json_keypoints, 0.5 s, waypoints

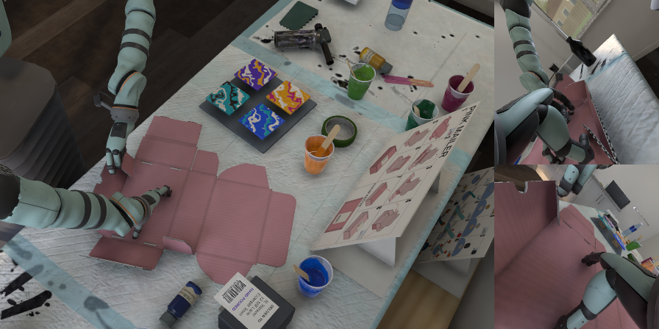R 489 -99 2, 1 1 -100, 21 98 1, 81, tips 13 -26 94, 18 103 95, 4 107 94. L 382 -26 64, 6 -31 -95, -18 93 -31, 30, tips 12 -11 91, 13 -69 92, 5 -36 62. Base. Camera 818 -623 1089, -11 56 -82, 96 26 5
{"right": {"points": [487.9, -100.2, 122.0, 478.3, -148.6, 1.6, 499.0, -50.2, 2.3], "thumb": [12.8, -25.6, 94.2], "index": [17.7, 103.3, 95.4], "middle": [4.0, 106.7, 93.6]}, "left": {"points": [374.5, 10.9, 177.9, 377.5, -3.1, 56.2, 386.3, -49.3, 71.8], "thumb": [12.1, -10.5, 90.5], "index": [13.0, -68.9, 91.8], "middle": [5.3, -36.4, 62.3]}, "base": [0.0, 0.0, 0.000]}

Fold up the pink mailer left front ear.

{"right": {"points": [488.2, -100.0, 113.3, 477.7, -149.7, -6.5, 498.3, -51.2, -6.9], "thumb": [13.0, -21.4, 96.6], "index": [17.7, 102.3, 95.4], "middle": [3.0, 104.3, 95.0]}, "left": {"points": [358.7, 3.0, 166.2, 360.9, -10.9, 44.5, 368.1, -57.7, 60.2], "thumb": [12.7, -10.1, 90.9], "index": [13.0, -69.1, 91.8], "middle": [5.3, -36.4, 62.8]}}
